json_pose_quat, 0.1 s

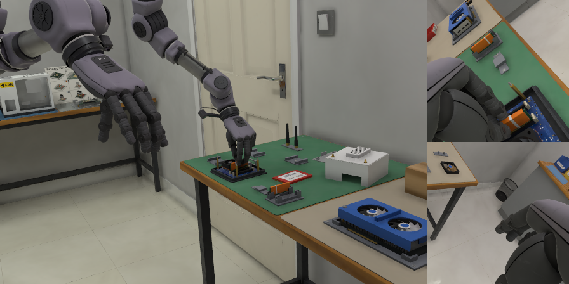R 400 -300 303, 0 0 -100, 100 0 0, 96, tips 15 -12 123, 26 105 124, 5 106 125, -16 106 122, -40 102 103. L 224 350 46, 1 0 -100, -89 46 -1, 0, tips 15 -40 123, 21 -53 126, 5 -53 124, -12 -43 56, -28 -40 51. Base. Camera 893 -809 475, -53 81 -26, 84 53 -7
{"right": {"position": [0.400, -0.300, 0.303], "rotation": [0.000, -0.707, -0.707, -0.001], "gripper": 0.096, "thumb": [0.015, -0.012, 0.123], "index": [0.026, 0.105, 0.124], "middle": [0.005, 0.106, 0.125], "ring": [-0.016, 0.106, 0.122], "little": [-0.040, 0.102, 0.103]}, "left": {"position": [0.224, 0.350, 0.046], "rotation": [0.002, -0.519, 0.855, -0.002], "gripper": 0.000, "thumb": [0.015, -0.040, 0.123], "index": [0.021, -0.053, 0.126], "middle": [0.005, -0.053, 0.124], "ring": [-0.012, -0.043, 0.056], "little": [-0.028, -0.040, 0.051]}, "base": [0.000, 0.000, 0.000]}

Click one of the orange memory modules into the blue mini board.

{"left": {"position": [0.220, 0.352, 0.038], "rotation": [0.000, -0.519, 0.855, 0.000], "thumb": [0.022, -0.080, 0.098], "index": [0.019, -0.029, 0.113], "middle": [0.005, -0.034, 0.112], "ring": [-0.012, -0.043, 0.055]}}
